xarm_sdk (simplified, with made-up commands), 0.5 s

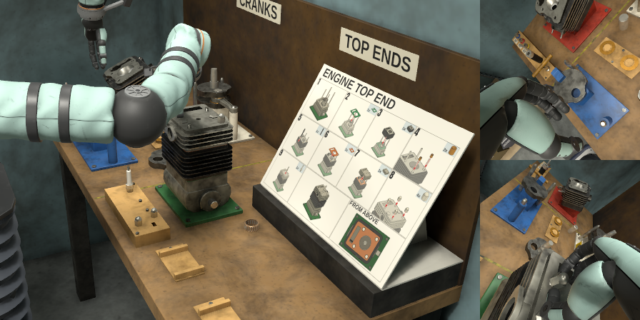R 544 -35 992, -1 -1 -100, 26 97 -1, 10, tips 14 23 90, 15 55 92, 5 37 59. L 455 230 1047, -1 -42 -91, 0 -91 42, 32, tips 13 -16 105, 20 -61 105, 5 -62 105. Base. Camera 96 -1165 1477, 42 79 -44, 89 -46 2
right.set_servo_cartesian([544.1, -34.6, 991.6, -179.2, -0.1, 165.2])
right.set_gripper_position(109)
right.move_thumb(13.9, 23.0, 90.2)
right.move_index(15.1, 55.0, 91.7)
right.move_middle(5.5, 37.0, 59.4)
left.set_servo_cartesian([455.3, 229.5, 1047.0, 155.1, 0.5, -0.4])
left.set_gripper_position(343)
left.move_thumb(12.8, -16.4, 104.9)
left.move_index(20.3, -61.2, 105.4)
left.move_middle(5.1, -61.8, 105.3)
base.move(0.0, 0.0, 0.0)

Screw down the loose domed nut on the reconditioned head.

right.set_servo_cartesian([543.9, -30.5, 992.1, -179.9, 0.0, 205.5])
right.set_gripper_position(57)
right.move_thumb(14.7, 24.4, 90.6)
right.move_index(15.0, 49.7, 91.3)
right.move_middle(4.7, 36.9, 62.3)
left.set_servo_cartesian([455.7, 231.2, 1046.4, 155.1, 0.5, -0.4])
left.move_thumb(12.4, -16.1, 104.9)
left.move_index(20.5, -61.4, 105.8)
left.move_middle(5.0, -62.1, 105.2)
base.move(0.0, -0.2, 0.0)
